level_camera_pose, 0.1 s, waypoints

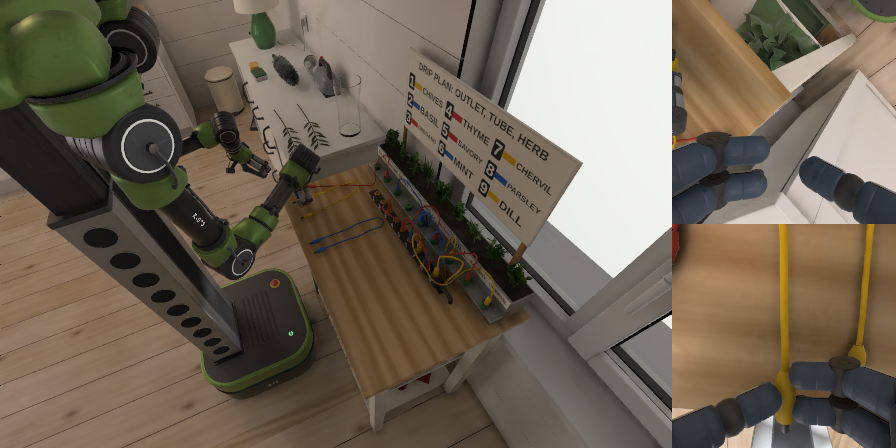R -200 817 795, -6 100 -4, 55 0 -83, 4, tips 0 -10 126, 12 11 129, -12 11 129. L -334 768 889, 49 87 -3, -76 44 48, 17, tips 0 18 130, 12 -17 130, -12 -17 130. Base. Camera 1608, -7 77 64, 100 9 0
R450704449494600496555500417004t500500500i500500500m500500500 L416692472549587497424544548017t500500500i500500500m500500500 B500500500

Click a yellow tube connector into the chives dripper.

R450701449494600496555500417000t500513491i500488494m500488493 L417692472549587497424544548018t500500499 B500501500
